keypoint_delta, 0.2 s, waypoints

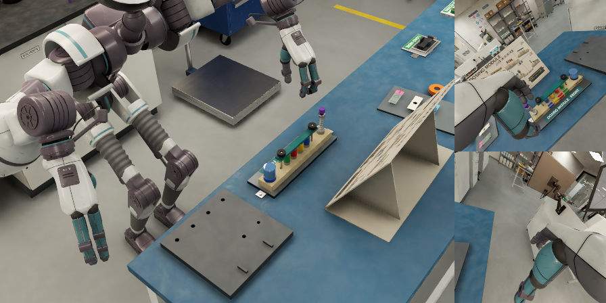R -329 820 672, 1 100 1, 30 1 -95, 119, tips 21 -14 152, 30 130 154, 6 130 155. L 143 917 1259, -1 100 0, -58 0 82, 60, tips 21 -18 153, 34 -98 154, 9 -98 154. Base. Camera 1116, -5 68 73, 100 7 0

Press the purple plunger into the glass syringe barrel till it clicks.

done
